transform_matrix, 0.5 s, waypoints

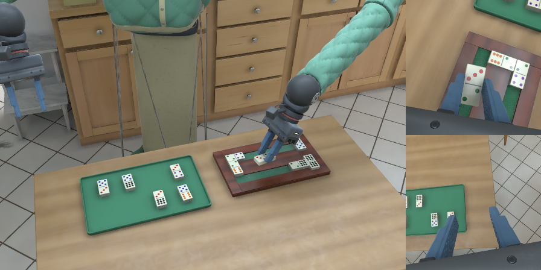R 740 -188 1164, 48 26 -84, 48 -88 0, 47. L 631 396 955, 31 -40 -86, -86 -50 -8, 27. Camera 1547 276 1809, -76 -5 -65, -7 100 1
right matrix: 0.734 0.480 0.481 0.740 0.403 -0.877 0.261 -0.188 0.547 0.002 -0.837 1.164; gripper: 0.047
left matrix: 0.397 -0.863 0.312 0.631 -0.768 -0.498 -0.403 0.396 0.503 -0.079 -0.861 0.955; gripper: 0.027

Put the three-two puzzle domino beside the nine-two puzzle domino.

right matrix: 0.734 0.479 0.481 0.740 0.402 -0.878 0.261 -0.188 0.547 0.002 -0.837 1.164
left matrix: 0.282 -0.926 0.251 0.612 -0.821 -0.368 -0.437 0.451 0.497 -0.083 -0.864 0.913; gripper: 0.019
